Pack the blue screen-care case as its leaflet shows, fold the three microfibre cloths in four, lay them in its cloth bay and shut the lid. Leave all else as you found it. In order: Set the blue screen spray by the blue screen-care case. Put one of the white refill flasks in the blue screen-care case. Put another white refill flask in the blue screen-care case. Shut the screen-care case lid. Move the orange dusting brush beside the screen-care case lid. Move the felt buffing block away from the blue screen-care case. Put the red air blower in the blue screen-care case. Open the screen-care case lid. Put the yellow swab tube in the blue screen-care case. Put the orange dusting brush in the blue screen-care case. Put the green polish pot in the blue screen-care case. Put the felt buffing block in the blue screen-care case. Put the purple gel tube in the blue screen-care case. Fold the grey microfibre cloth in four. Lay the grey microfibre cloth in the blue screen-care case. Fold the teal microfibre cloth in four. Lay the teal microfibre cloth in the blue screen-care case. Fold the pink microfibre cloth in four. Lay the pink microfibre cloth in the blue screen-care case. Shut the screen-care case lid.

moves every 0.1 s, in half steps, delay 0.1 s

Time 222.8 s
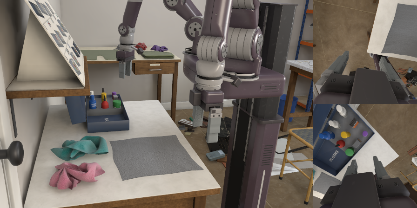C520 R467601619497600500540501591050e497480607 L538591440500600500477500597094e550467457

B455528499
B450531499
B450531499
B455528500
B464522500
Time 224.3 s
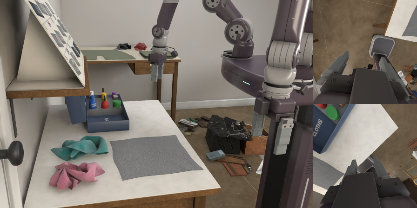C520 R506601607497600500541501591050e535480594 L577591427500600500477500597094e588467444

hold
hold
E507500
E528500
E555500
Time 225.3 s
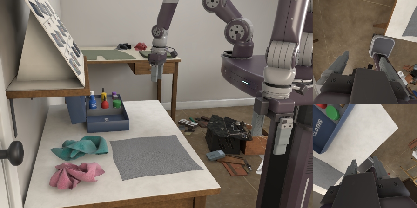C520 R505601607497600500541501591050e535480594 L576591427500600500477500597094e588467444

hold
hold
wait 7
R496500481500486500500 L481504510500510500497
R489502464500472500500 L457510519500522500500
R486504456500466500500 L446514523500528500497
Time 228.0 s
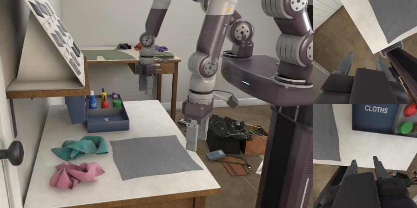C520 R493606571499600499447500585050e525486571 L532602446501600500551500586070e557481456

R485502458500466500500 L449514521500526502497
R485504458500466500500 L451518522502526500500
R488504456500468500500 L453520520502524500497
R488504456500468500500 L455520518500520502500
R485506458500466500500 L457522517500518502497
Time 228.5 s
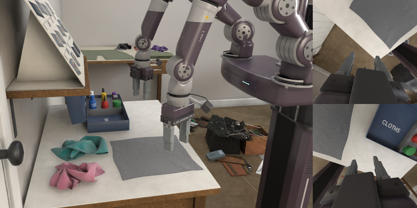C520 R489607559500600500424500565050e523488563 L518607452501600500570499571061e549488460

R485510460500466500500 L459524517500518502500
R481514457500466500500 L458526515500518502500
R478518455500466500500 L458526515500518502497
R474522452500466500500 L460526515500518500500
R472528452500466502500 L460526515500518500500
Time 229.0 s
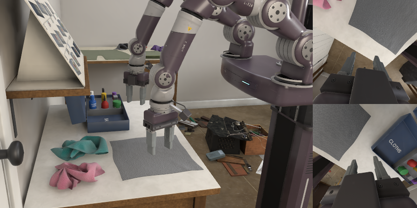C520 R484611548501600500407500538050e520494555 L506614456501600500581500559055e542497463

R470532452500468502500 L460526515502518502500
R470532454498468502500 L459526517502518502500
R470532454498466500500 L459526517500516502500
R470534454500466502500 L460526515500516502497
R470534452500466502500 L460526515500518502500
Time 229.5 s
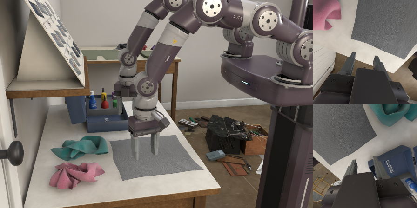C520 R475619535501600500400501508050e516507548 L495621460501600500590499545055e536508466

R468534453500466502500 L460526515500518500500
R468534453498466502500 L460526515500518500500
R471532458498470502500 L462526513500516502500
R484518472500480502500 L477514509500510502500
L495504505500504502497
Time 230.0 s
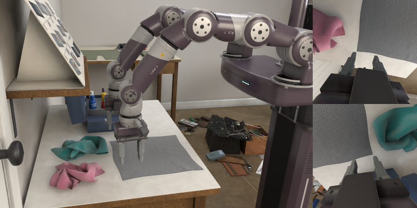C520 R467629523501600500403501477050e514523541 L484629464501600500596499530052e532521469

L502498502500500502497
hold
hold
hold
hold
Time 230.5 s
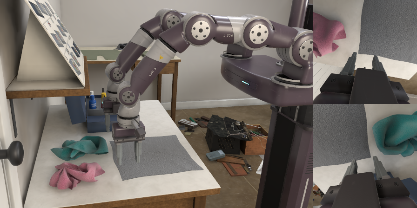C520 R466629521500600500404500474050e514525540 L483630465500600500596500528049e531523469

hold
hold
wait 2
R502516500 L502514500
R502532500 L502532500
R504542499 L500540500
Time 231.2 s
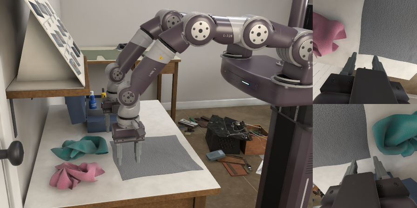C520 R466631521500600500404500474050e514526540 L483631465500600500596500528049e531524469

R502538498 L500540502
R502532498 L502532502
R502524500 L502524500
R504518501 L502516500
R502514500 L502514500
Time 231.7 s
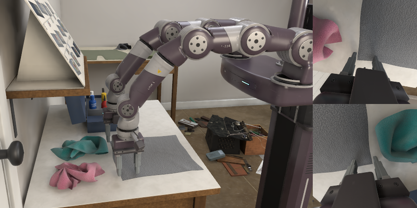C520 R466640521500600500404500474050e514535540 L482640465500600500596500528049e531533469

R502510500 L502510500
R502506500 L502508500
hold
hold
hold
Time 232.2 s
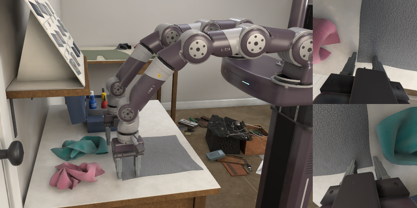C520 R466643521500600500404500474050e514538540 L482643465500600500596500528049e531536469

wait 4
R502502500
R502504500 L502502500
hold
hold
R502504500500500500493 L502502500500500500494
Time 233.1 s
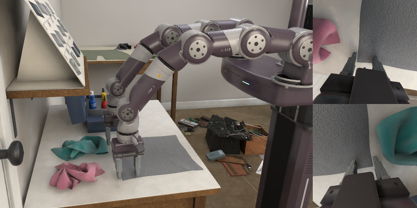C520 R466643521500600500404500474050e514538540 L482643465501600500596500528049e530536469

hold
hold
hold
R500504500498500502490 L502502500500500502490
R500504500498500502490 L502502500500500502490
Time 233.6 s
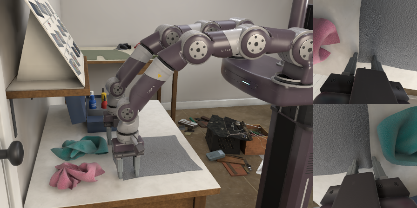C520 R466643521501600501404501474033e514539540 L482643465501600500596499528033e530536469

R500504500500500502503 L500502500500500502503
hold
R502504502500500500490 L502502500500500500490
R502504502498500500490 L502502500500500500490
hold
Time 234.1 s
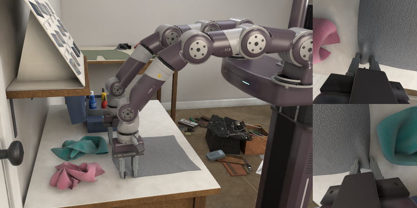C520 R466643521501600501403501474027e514539540 L482643465501600500596499528026e530536469

hold
hold
R500504500500500502494 L502502500500500500494
hold
hold
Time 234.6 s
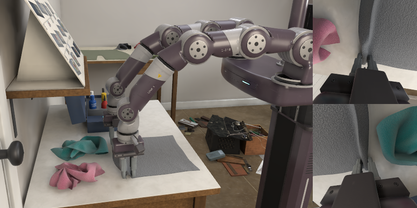C520 R466643521500600500403500474021e514539540 L482643465501600500596499528020e530536469

hold
R502504500500500500493 L500502500500500502493
hold
hold
hold
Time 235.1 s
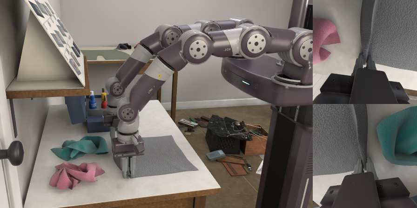C520 R466643521501600500403501474014e514539540 L482643465500600500596500528014e530536469

R502504500498500502494 L502502500500500500494
hold
hold
R500504500500500500500
R500504500500500500494 L502502500500500500495
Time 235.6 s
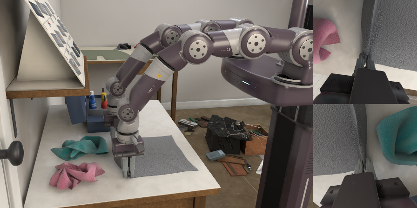C520 R466643521500600500403500474011e514538540 L482643465500600500596500528011e530536469

hold
R502504500500500500495 L502502500500500500495
R502504500500500500495 L502502500500500500495
R502504500500500502495 L502502500500500500495
hold
hold
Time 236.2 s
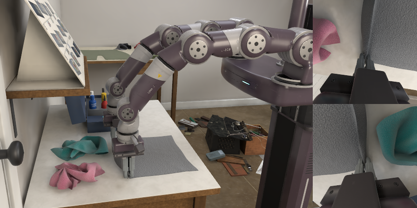C520 R466643521500600500403500474010e514539540 L482643465501600500596499528009e530536469

hold
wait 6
R504488503 L504488501500500502500
R506472503 L506472501
R510462503498500502500 L510462503499500504500
R516462504497500504500 L516462504499500504500
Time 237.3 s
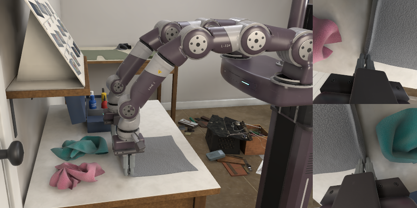C520 R467640521499600500403499474010e514535540 L482639465499600500596501528008e531532469

R519464507497500506500 L520464505499500506500
R521466507497500508500 L523468507499500506500
R527470508497500508500 L525470507499500508500
R529472508497500510500 L529472508499500510500
R533474508497500510500 L533474508500500512500
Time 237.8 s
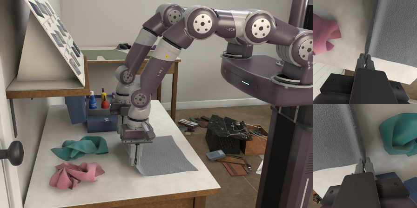C520 R472632523493600497404492474010e515520540 L488631466492600499596508528008e533518470

R535476509496500512500 L537476511500500512500
R539478511494500511500 L539478511498500512500
R541480513494500513500 L539480511498500514500
R541482513494500513500 L541482511500500516500
R543486512494500515500e506484501 L543486512500500516500e531480506
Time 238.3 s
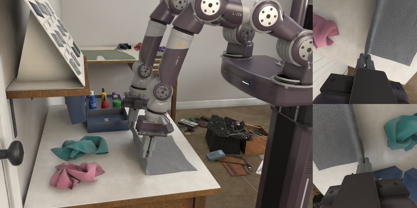C520 R481626525481598492405480475003e519507541 L497625469480598499594520528008e537506472

R545490514494500515500e504488501 L545488512500500516500e545490508
R547490514494500515500 L547492512500500516500e541492507
R547492514494500515500 L549494514500500516500
R545498514492500515500 L549498513500500516500
R543500514492500515500 L545500512500502516500
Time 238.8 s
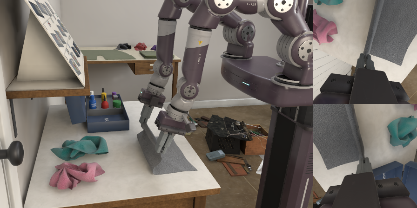C520 R493624529468594486409465476003e522501541 L509623472465593498590535528008e546502474

R543502514494500515500 L545504512500502514500
R543506512494500515500 L543506512502500514500
R541508511494500513500 L543510512502500516500
R539510511494500513500 L539512511500500514500
R537514511494500513500 L537514511500500514500
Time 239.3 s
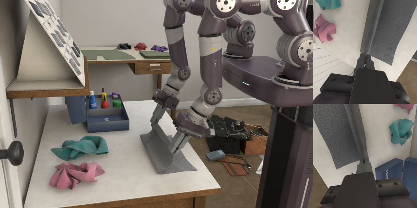C520 R504625532456588481415452479003e522505540 L520625475451587499584547528008e548504475

R535518511494500511500 L535518509502500512500
R531520510495500509500 L531520508502500512500
R525522507495500509500 L527522508501500510500
R521524507495500509500 L524524505501500508500
R519526507 L520526505501500506500
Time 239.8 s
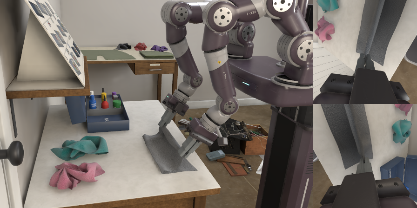C520 R511630534448582476420443481003e520517537 L528630478442582500579555528008e548514477

R517528506497500504500 L516528504
R510532503497500504500 L512532504499500504500
R508532503 L508532501
R504520503500500502500 L506520501
hold
